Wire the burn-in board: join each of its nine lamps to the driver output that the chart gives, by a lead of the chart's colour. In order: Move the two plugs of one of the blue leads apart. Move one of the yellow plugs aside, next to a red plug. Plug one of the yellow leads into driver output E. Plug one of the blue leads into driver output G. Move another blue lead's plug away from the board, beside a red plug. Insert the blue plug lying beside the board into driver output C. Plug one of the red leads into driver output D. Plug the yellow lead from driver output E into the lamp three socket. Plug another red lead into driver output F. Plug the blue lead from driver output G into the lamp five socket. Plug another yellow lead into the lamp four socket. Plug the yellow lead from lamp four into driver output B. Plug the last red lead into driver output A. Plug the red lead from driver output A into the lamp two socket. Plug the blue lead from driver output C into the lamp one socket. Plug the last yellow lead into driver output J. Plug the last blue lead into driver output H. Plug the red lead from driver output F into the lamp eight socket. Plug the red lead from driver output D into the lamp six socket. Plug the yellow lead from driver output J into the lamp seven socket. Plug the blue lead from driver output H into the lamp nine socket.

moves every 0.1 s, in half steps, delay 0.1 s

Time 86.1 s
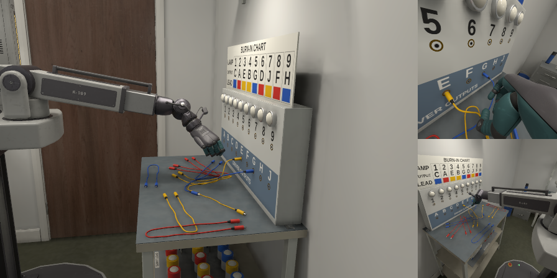C513 R511584539536590525557500418007t517529604i518566605m506536587r491532579l482532570e450536544

R490532614502470502500
R490532616502470502500
R490532616502468500500
R490534614502468500500
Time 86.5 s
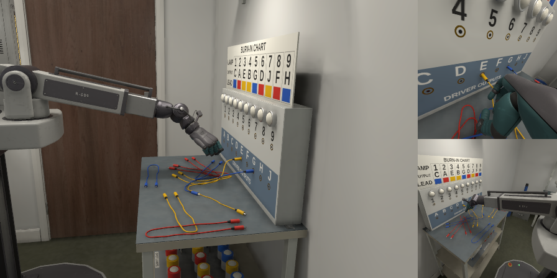C513 R508591564530590531573500431007t517529604i518566605m506536587r491532579l482532570e447541558

R492532614502470500500
R492534614502470500500
R492536614500470500500
R496536610500472502500
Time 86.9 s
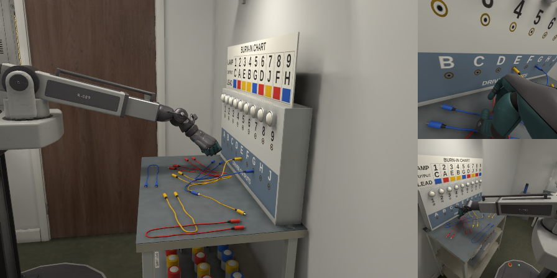C513 R505598589523590537586499449007t517529604i518566605m506536587r491532579l482532570e446548572

R503542596502476502500
R511546578502480500500
R520544549502486500500
R521538525
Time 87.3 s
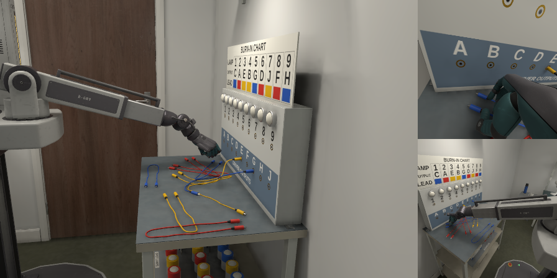C513 R505607609515590540594500465007t517529604i518566605m506536587r491532579l482532570e449555585

R516524507
hold
hold
hold
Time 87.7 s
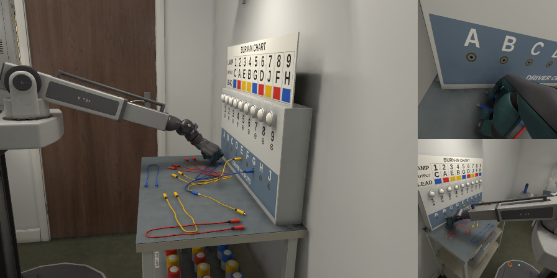C513 R508612613514590541595500468007t517529604i518566605m506536587r491532579l482532570e453560587

R502500498
hold
R502500496
hold
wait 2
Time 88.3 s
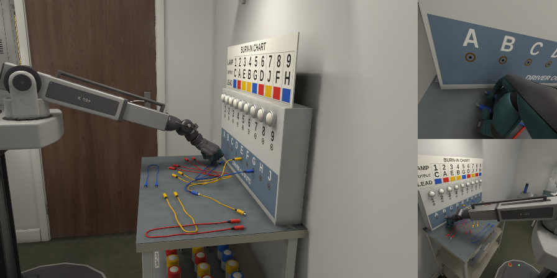C513 R508612613514590541595500468007t517529604i518566605m506536587r491532579l482532570e453560587

R500506498
R500518498
R500528498t500501500i500499500
R500530498
R500526498t500503500i500497499
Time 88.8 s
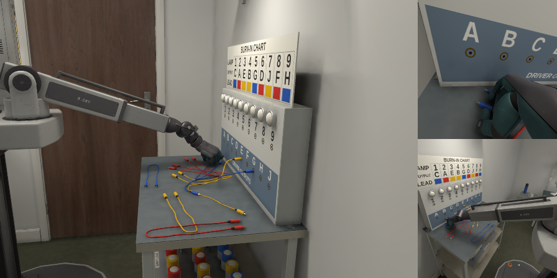C513 R508615612514590541595500468007t517529604i518566605m506536587r491532579l482532570e453563587

R500524498t501504499i501496499m500500499r500499498l501500500
Rt501511496i502489495m500499496r500499496l501499497
R502516500t501518493i503483491m500498496l501499496
Rt501521491i503482489m500498496r500499496l502499496
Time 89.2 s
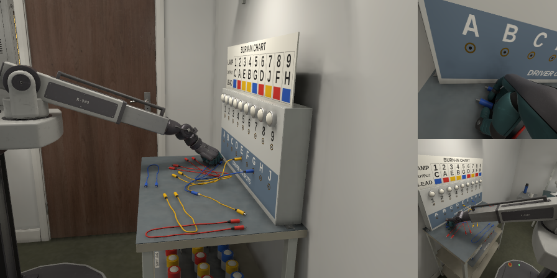C513 R507617612515590542595500468004t519531602i519563603m506536585r491531577l482532569e453565586

Rt500516494i502489494m500498496r500499496l502500496
Rt500512497i501494499m500498496r500499496l502500496
Rt499507499i500498501m500499496r500499496l501499496
Rt498502501i499502503m500499496r500499496l500499496
